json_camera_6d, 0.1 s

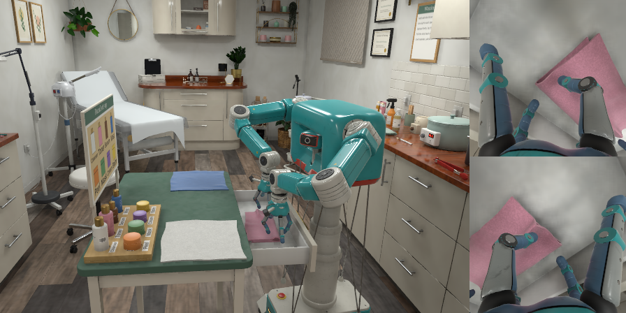R 138 218 1602, -4 96 28, 99 1 13, 46, tips 0 -30 123, 96 0 109, 0 30 123, -95 0 110. L 159 284 1395, -4 96 28, -99 0 -14, 46, tips 0 30 123, 89 0 114, 0 -30 123, -96 0 108. Base. Camera 1426, 2 -96 -29
{"right": {"position": [0.138, 0.218, 1.602], "rotation": [-0.121, -0.286, 0.951, 0.992, 0.007, 0.128], "gripper": 0.046, "thumb": [0.000, -0.030, 0.123], "index": [0.096, 0.000, 0.109], "middle": [0.000, 0.030, 0.123], "ring": [-0.095, 0.000, 0.110]}, "left": {"position": [0.159, 0.284, 1.395], "rotation": [0.134, 0.286, -0.949, -0.990, -0.003, -0.141], "gripper": 0.046, "thumb": [0.000, 0.030, 0.123], "index": [0.089, 0.000, 0.114], "middle": [0.000, -0.030, 0.123], "ring": [-0.096, 0.000, 0.108]}, "base": [0.000, 0.000, 0.000]}

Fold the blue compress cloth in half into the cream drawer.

{"right": {"position": [0.135, 0.196, 1.595], "rotation": [-0.126, -0.286, 0.950, 0.992, -0.009, 0.129], "gripper": 0.046, "thumb": [0.000, -0.030, 0.123], "index": [0.097, 0.000, 0.108], "middle": [0.000, 0.029, 0.123], "ring": [-0.097, 0.000, 0.109]}, "left": {"position": [0.157, 0.262, 1.389], "rotation": [0.134, 0.287, -0.949, -0.991, 0.011, -0.137], "gripper": 0.046, "thumb": [0.000, 0.030, 0.123], "index": [0.093, 0.000, 0.111], "middle": [0.000, -0.030, 0.123], "ring": [-0.096, 0.000, 0.109]}, "base": [0.000, 0.000, 0.000]}
